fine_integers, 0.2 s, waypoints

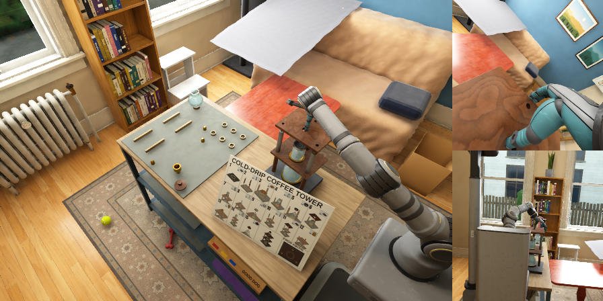R 577 -144 337, -1 0 -100, -6 -100 0, 73, tips 13 -3 104, 17 82 105, 3 83 105. Base. Camera 280 642 1063, 47 -46 -75, -72 -70 -1
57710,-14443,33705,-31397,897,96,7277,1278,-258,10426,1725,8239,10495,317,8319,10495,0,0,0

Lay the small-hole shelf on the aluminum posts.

57707,-14449,33117,-31338,895,8,5777,1344,2938,10229,1599,5637,10499,361,7174,10450,4,-19,1
